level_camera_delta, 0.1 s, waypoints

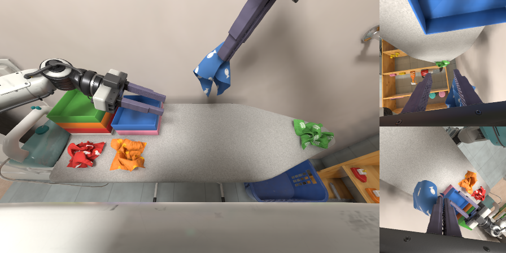R 81 137 296, -43 90 -1, -75 -37 -55, 3. L -95 299 298, 91 41 0, 0 0 100, 50. Base. Head 0 55. Camera 1344, 0 82 57, 100 0 0

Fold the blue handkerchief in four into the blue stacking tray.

R500500500491516503502 L501499500500500501500 B500500500 E500500
